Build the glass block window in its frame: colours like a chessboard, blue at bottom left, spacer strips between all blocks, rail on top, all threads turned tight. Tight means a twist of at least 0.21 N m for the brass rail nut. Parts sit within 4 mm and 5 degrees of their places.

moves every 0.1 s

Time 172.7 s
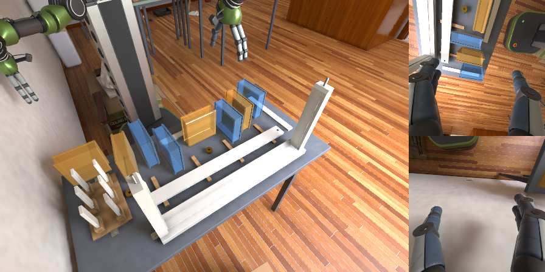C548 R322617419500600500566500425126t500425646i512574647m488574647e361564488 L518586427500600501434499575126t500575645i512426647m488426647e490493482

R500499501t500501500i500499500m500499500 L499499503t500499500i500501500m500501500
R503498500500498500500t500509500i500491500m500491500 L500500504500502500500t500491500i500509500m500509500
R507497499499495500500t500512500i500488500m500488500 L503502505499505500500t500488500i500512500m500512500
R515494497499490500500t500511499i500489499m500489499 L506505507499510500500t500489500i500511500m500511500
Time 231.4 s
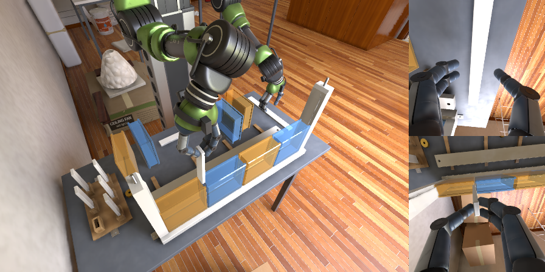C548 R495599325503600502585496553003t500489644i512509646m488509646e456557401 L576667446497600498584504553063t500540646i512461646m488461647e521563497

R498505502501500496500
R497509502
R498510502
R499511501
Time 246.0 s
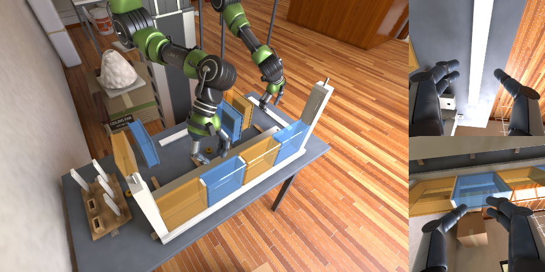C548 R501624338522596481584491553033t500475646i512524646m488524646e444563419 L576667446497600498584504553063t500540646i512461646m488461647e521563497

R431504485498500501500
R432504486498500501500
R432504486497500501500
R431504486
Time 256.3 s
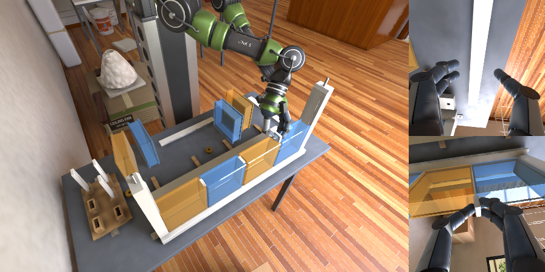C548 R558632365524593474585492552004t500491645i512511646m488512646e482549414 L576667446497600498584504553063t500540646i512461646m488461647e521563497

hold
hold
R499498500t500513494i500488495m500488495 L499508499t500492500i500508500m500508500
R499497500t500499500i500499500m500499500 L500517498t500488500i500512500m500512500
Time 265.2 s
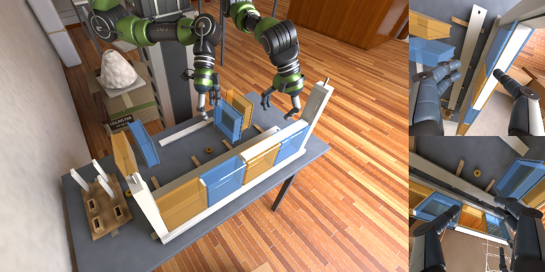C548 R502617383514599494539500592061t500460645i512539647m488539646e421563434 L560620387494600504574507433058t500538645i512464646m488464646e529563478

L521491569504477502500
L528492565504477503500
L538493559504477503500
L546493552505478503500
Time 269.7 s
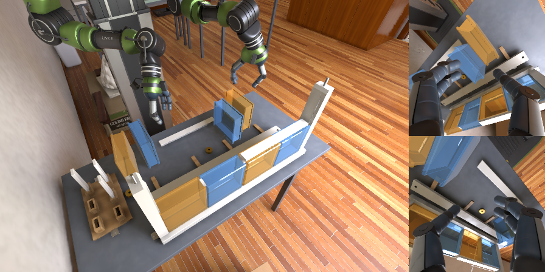C548 R460628392509600497517501599061t500460645i512539647m488539646e375563432 L536616422484598508596517477058t500538645i512463646m488464646e476564491

R520541531501476503500
R521541531501476503500
R521541531501477503500
R521542531501477503500
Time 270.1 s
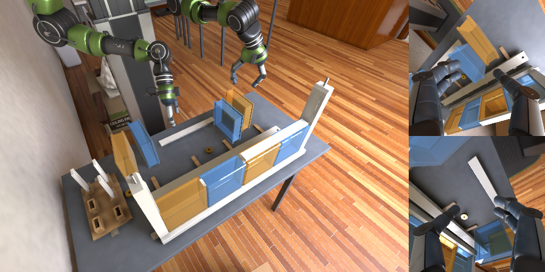C548 R467642402505600500490501600061t500460645i512539647m488539646e379564430 L536616422484598508596517477058t500538645i512463646m488464646e476564491

R520542531501477503500
R519541530502476503500
R517540528502477503500
R515537523502479502500
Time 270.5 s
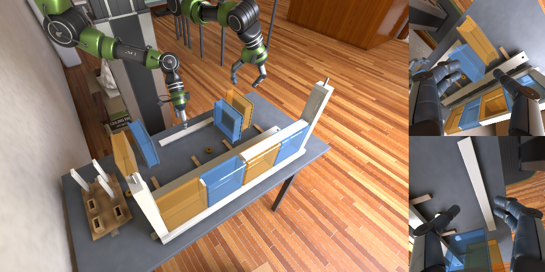C548 R473656411501600502464498593061t500460645i512539647m488539646e388564429 L536616422484598508596517477058t500538645i512463646m488464646e476564491

R511532518501482502500
R507524513501486501500
R504516508501490501500
R502510504
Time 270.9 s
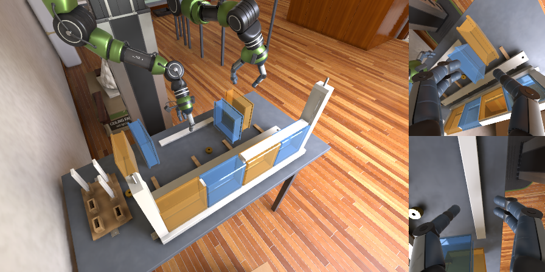C548 R476665416498600503449497586061t500460645i512539647m488539646e394563429 L536616422484598508596517477058t500538645i512463646m488464646e476564491

R500506502
hold
hold
hold
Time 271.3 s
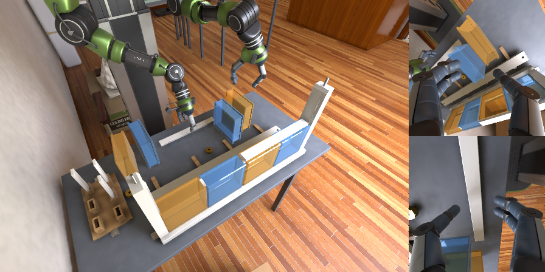C548 R476667417498600503447496585061t500460645i512539647m488539646e395563429 L536616422484598508596517477058t500538645i512463646m488464646e476564491

R500509499t500504500i500496500m500496500
R500518498499500499500t500512500i500488500m500488500
R500524498i500488500m500488500
R500524499t500512500i500488500m500488500
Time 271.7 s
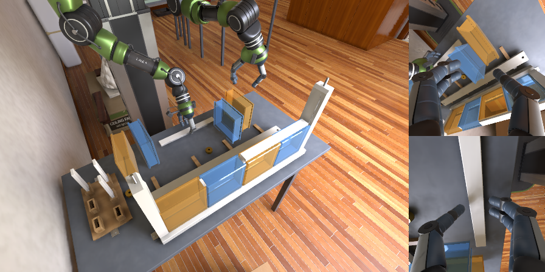C548 R476672416498600503447497585040t500471645i512528647m488528646e399563429 L536616422484598508596517477058t500538645i512463646m488464646e476564491

R500517500t500502500i500498500m500498500
R499510500t500511497i500491498m500491498
Rt500504500i500495500m500495500
R498504501
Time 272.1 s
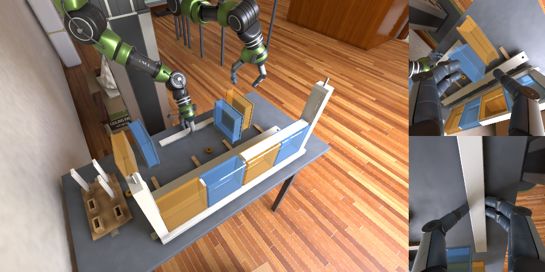C548 R477675416499600502447498585027t500478644i512522646m488522646e403562429 L536616422484598508596517477058t500538645i512463646m488464646e476564491

Rt500503500i500497500m500498500
Rt500513495i500489496m500489496
Rt500522490i500482493m500482493
Rt500520492i500484494m500485494
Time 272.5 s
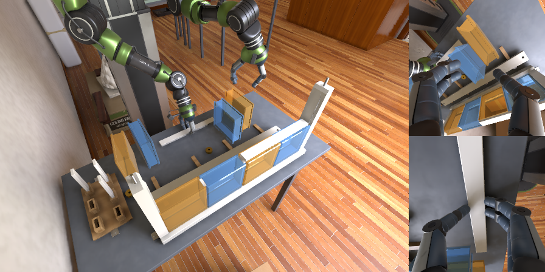C548 R477675416499600502447498585024t500480643i512521645m488521645e403562429 L536616422484598508596517477058t500538645i512463646m488464646e476564491

R497498501501499501500i500484495m500484495
R497491500501498500500
R498483497500494500500
R500475494500487500500t500518494
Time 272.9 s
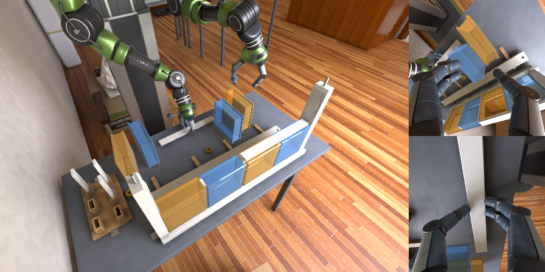C548 R477672416498600503444497583024t500480643i512521646m488521646e400563429 L537616422484598508596517477058t500538645i512463646m488464646e476564491

R501472488500481500500 L497500500500498499500
R501471482500477500500 L496502499500496499500
R502470474499475501500t500517494i500485495m500485495 L492506497500491498500
R502469465499475501500t500516494i500486495m500486495 L489510495501487497500
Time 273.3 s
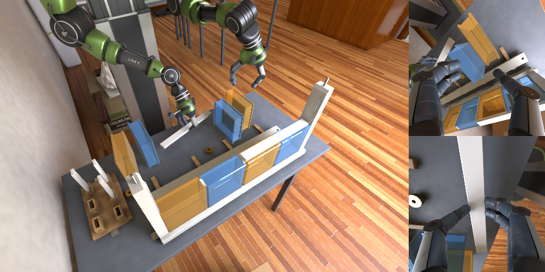C548 R477663409497600502425496566024t500480644i512521646m488521646e392564428 L535617421485599507597516483058t500538645i512463646m488464646e476564491

R503467455498478500500t500515495i500486496m500487496 L485513494501482495500
R502466446498485500500t500514495i500487496 L484515493501479494500
R504464439498494499500 L482516493500478494500
R508464436499502499500m500488496 L482517492500477494500
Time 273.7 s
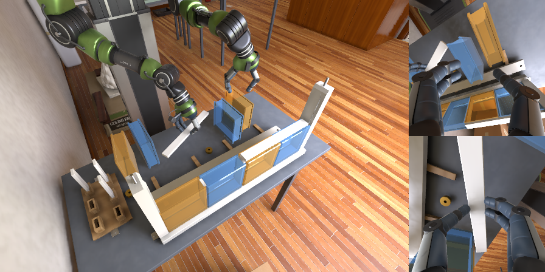C548 R479652392497600501416497554024t500480644i512521646m488521646e390564427 L530622419490599505599510506058t500538645i512463646m488464646e477564491

R512464435500508499500t500513495i500488496 L482517493500477494500
R515465436500511500500 L483517493500477494500
R517465436500513500500 L484517493499477494500
R518465437500514500500 L484517494499477494500
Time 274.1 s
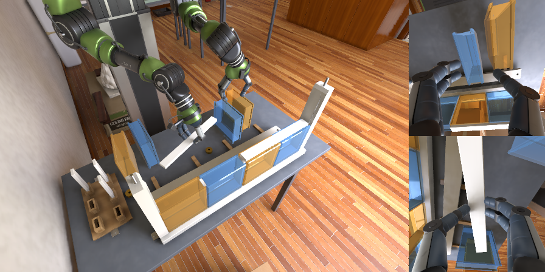C548 R485641371498600502423497564024t500480644i512521646m488521646e398563422 L525628416495600503595503531058t500538645i512463646m488464646e478564489

R518466436500515500500 L486517495499479494500
R518467436500515500500 L488515496499481495500
R518469435500515500500 L491512497499485496500
R518473434500514499500 L494508498499488497500
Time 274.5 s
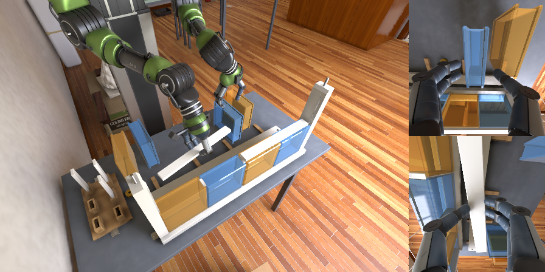C548 R492631350498600503435497576024t500480644i512521646m488521646e410559412 L522633414501600502586498550058t500538645i512463646m488464646e479564486

R517481437500513499500 L497505499499492498500
R515491442500511499500 L498503501
R512499453500509500500 L499502501
R508502465499506501500
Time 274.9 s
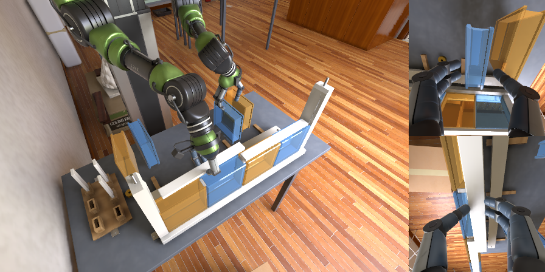C548 R498628332499600504445496583024t500480644i512521646m488521646e422551399 L521634414502600501584498555058t500538645i512463646m488464646e479564485

R504503478499504501500
R502502489
R500502496
hold
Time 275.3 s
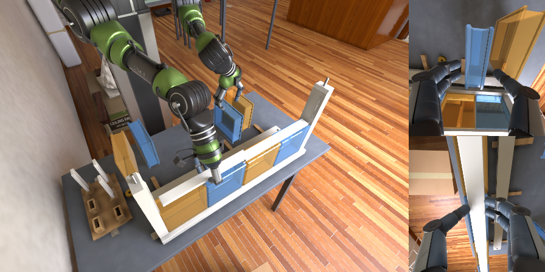C548 R499630328498600503447496585024t500480644i512521646m488521646e427546394 L521635414502600501584498555058t500538645i512463646m488464646e479564485

hold
hold
hold
R496497500498500500500
R493495499496500500500
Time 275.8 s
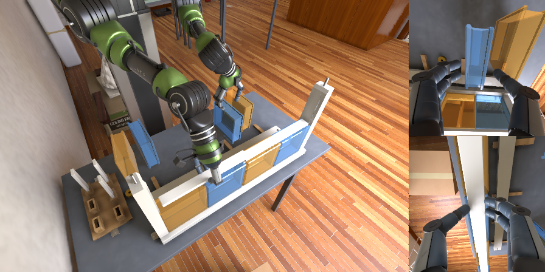C548 R498630327498600502447497585024t500480644i512521646m488521646e427546394 L521635414502600501584498555058t500538645i512463646m488464646e479564485

R491498498
R491502497
R493506497
R496508498
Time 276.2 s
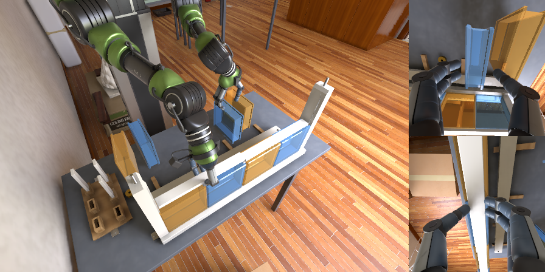C548 R496630326498600500447499585024t500480644i512521646m488521646e425548395 L521635414502600501584498555058t500538645i512463646m488464646e479564485

R498507499
R499505500
R498503501
hold
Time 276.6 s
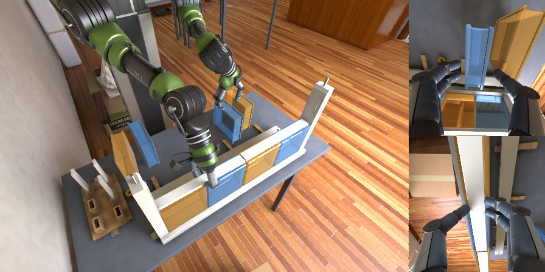C548 R496632326498600500447500585024t500480644i512521646m488521646e425547394 L522635414502600501584498555058t500538645i512463646m488464646e479564485

hold
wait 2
Rt500507498i500494498m500494498
Rt500501500i500500501m500499500
R499499500t500499500i500501500m500501500
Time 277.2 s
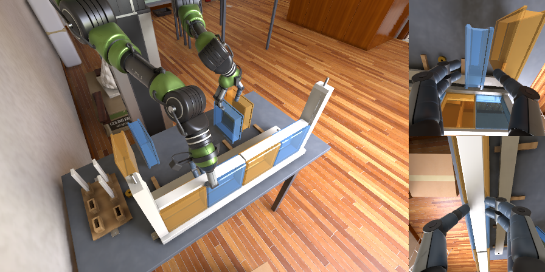C548 R496632326498600500447499585026t500478644i512522647m488522646e425547394 L521635414502600501584498555058t500538645i512463646m488464646e479564485

R500498500
R500498499
R501497499
R500498500t500502500i500499500m500499500
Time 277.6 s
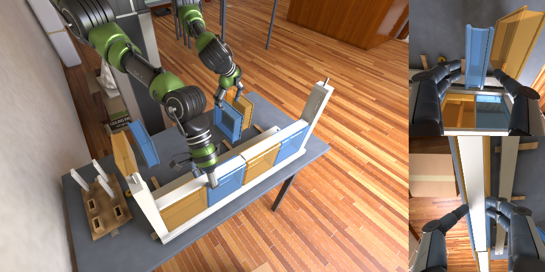C548 R496632325498600500447499585028t500478644i512523646m488523646e426547394 L521635414502600501584498555058t500538645i512463646m488464646e479564485

R498498503
R497498505t500501500
R496499506t500499500i500501500m500501500
hold
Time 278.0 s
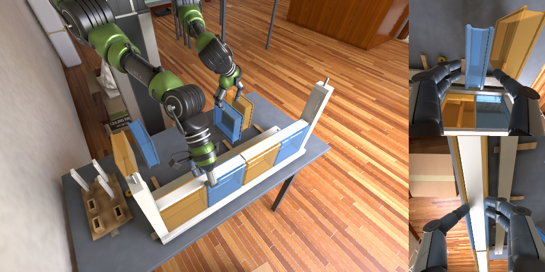C548 R496632327498600500447500585027t500478644i512522646m488522646e425548395 L521635414502600501584498555058t500538645i512463646m488464646e479564485

R499499502
R500499500
Rt500499501
hold
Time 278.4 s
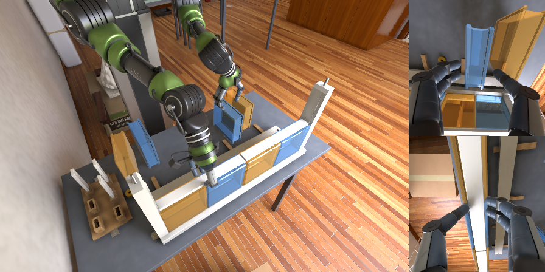C548 R496632327498600500447499585029t500477645i512523646m488523646e425548395 L521635414502600501584498555058t500538645i512463646m488464646e479564485

hold
Rt500499500
Rt500499500
R499498500 L499502501
R499494501 L499515501
R499488501 L499529502
R499482501 L499532502
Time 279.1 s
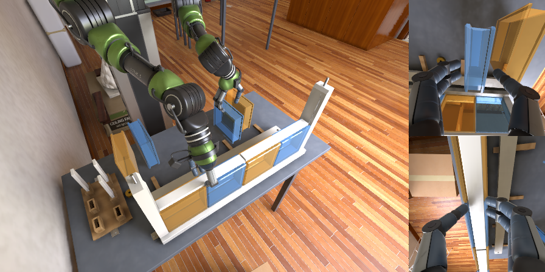C548 R496631327498600500447499585030t500476645i512523646m488523646e424548395 L521639414502600502584498555058t500538645i512463646m488464646e480564484

R500477501 L499526502
R499478501 L499515501
R499481501
R499487501
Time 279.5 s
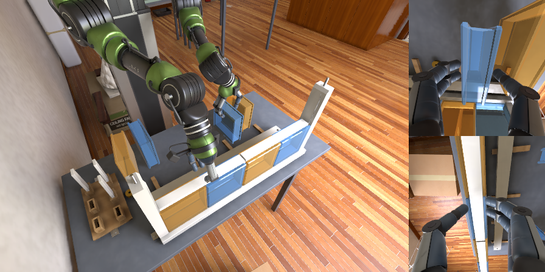C548 R496624327498600500447500585030t500476645i512523646m488523646e423550397 L521645415502600502584498555058t500538645i512463646m488464646e480564483

hold
hold
hold
hold
L499500500t500492500i500505500m500505500
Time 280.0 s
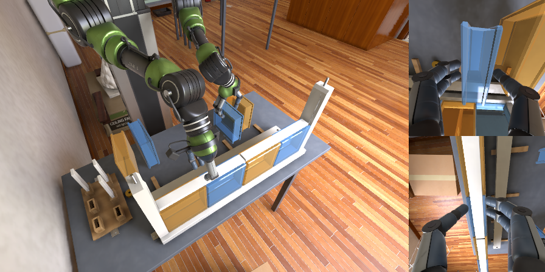C548 R496622327498600500447499585030t500476645i512523646m488523646e422550397 L521646414502600501584498555058t500538645i512464646m488464646e480564483

L499501500500501499500t500490500
Lt500495500i500505500
Lt500501500i500505500m500505500
L499500501500500500500t500501500i500500501
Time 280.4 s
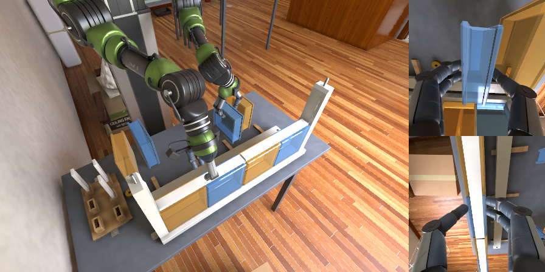C548 R496622327498600500447499585030t500476645i512523646m488523646e422550397 L521646414503600501584497554048t500534645i512468646m488469646e480564482

Lt500488497i500507499m500507499
Lt500476493i500515496m500514497
Lt500468488i500523493m500522494
R498497501500502500500t500491500i500509500m500509500 Lt500472490i500521494m500521494
R495494503500504499500t500486500i500514500m500514500 Lt500473491
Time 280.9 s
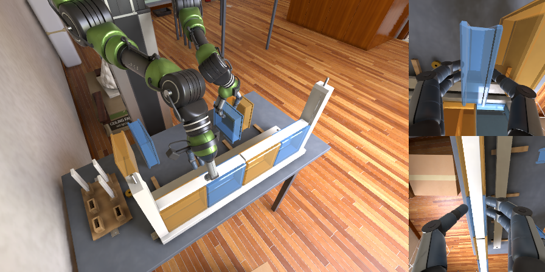C548 R496622326498600500447499585034t500474645i512525646m488525646e422550397 L521646414502600501584497554044t500530644i512469646m488469646e480564483

R490492506500509499500 Lt500475492m500520495
R483492510501514499500i500507500m500507500 Li500520495
R475494514502519499500 L499495500t500476492m500519495
R468497518502522498500 L498487498500502500500t500476493i500519495
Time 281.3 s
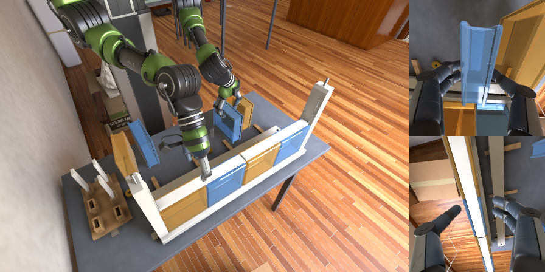C548 R491620329500600501459499591057t500462645i512536646m488536646e419553400 L521646414502600501584497554044t500530644i512469646m488469646e480564483

R463500521502524498500 L495476493500506500500t500477493
R460502523502525499500 L492465484500512500500
R459503523502525499500 L486459474500518500500
R458505524502525499500 L481455465500522500500m500518495
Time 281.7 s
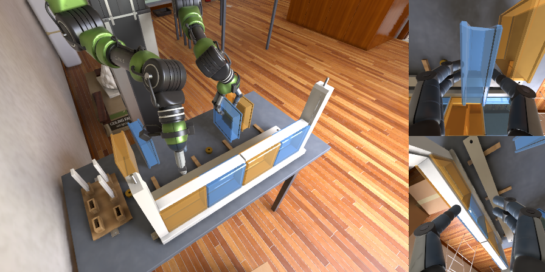C548 R479621335502600503485497599057t500462645i512537646m488536646e410558408 L519638410502600501589498545044t500530645i512469647m488469646e480564483

R458506524502525499500 L477456459500524500500
R458507524502525499500 L475459455500525501500
R458506524502525499500 L474462453500526501500
R457506524502525500500 L474463452499526501500t500478493i500518495
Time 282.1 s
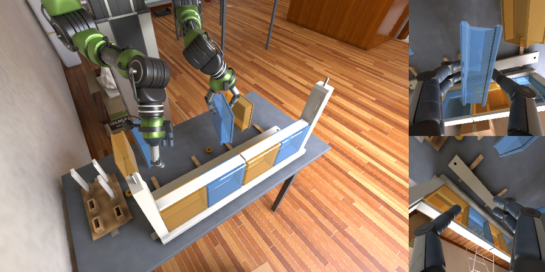C548 R466623342505600504513495599057t500462645i512537646m488537646e401562415 L512626396502600501598498518044t500530645i512469647m488469646e480563477

R457506525502525500500 L473464452499526501500
R457506525502525500500 L473464452499526501500
R458506525502524500500 L473464451500526501500
R458506525502524500500 L473464451500525501500
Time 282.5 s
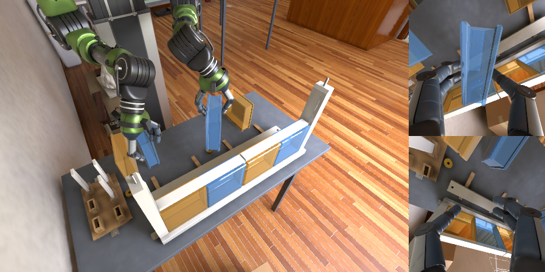C548 R452625350507600505540493591057t500462645i512537646m488537646e392563422 L504615380501600501599499489044t500530645i512469647m488469646e480562467

R459507525502525500500 L473464451500525501500
R459507525502525500500 L473464451499525501500
R459507525502525500500 L474464451499526501500
R459507524502525500500 L474465450499526501500
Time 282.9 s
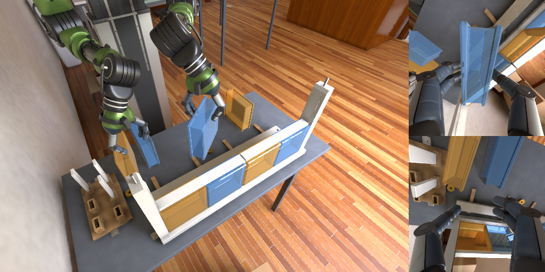C548 R438627357508600505564491576057t500462645i512537646m488537646e384564430 L496605363500600501592500461044t500530645i512469647m488469646e479558455

R461508524502524500500 L475467447499526501500
R463509523502524500500 L476470443499525501500
R467510521502523500500 L478475438498525500500
R473511517501521500500 L480481434498525500500
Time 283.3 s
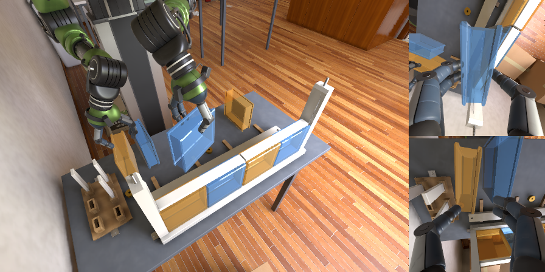C548 R426630364510599505582489556057t500462645i512537646m488537646e379563436 L489597344499600501577501436044t500530645i512469647m488469646e477551441

R480510513501517500500 L481489436498524499500
R487508510501512500500 L484496442499521500500
R492505507501508500500 L487501454499517500500
R496503504 L491502467499513500500
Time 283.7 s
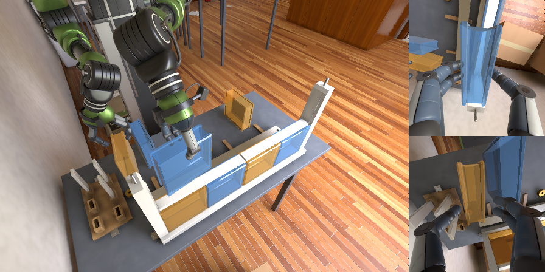C548 R420633367511599504590488541057t500462645i512537646m488537646e377563439 L484596324500600500559500419044t500530645i512469647m488469646e476540425

R498502503 L494502480499508500500
L497500491
L499499498
hold
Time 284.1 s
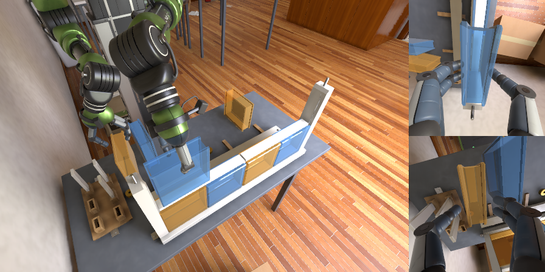C548 R420634367511599504591488540057t500462645i512537646m488537646e377563439 L483598318500600500553500415044t500530645i512469647m488469646e476535420

hold
hold
L498497500499501500500
L495499499498501499500
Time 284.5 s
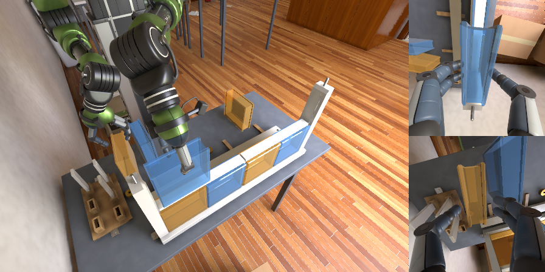C548 R420634367511599504591488540057t500462645i512537646m488537646e377563439 L482598318500600499553499415044t500530645i512469647m488469646e476535420

L492501498
L490502497
L492504497
L494506499
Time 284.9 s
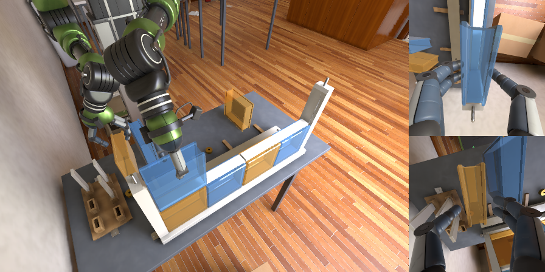C548 R420634367511599504591488540057t500462645i512537646m488537646e377563439 L480600316501600498552498415044t500530645i512469647m488469646e475533418

L497507501t500479494i500519495
L499505502
L499501502
hold
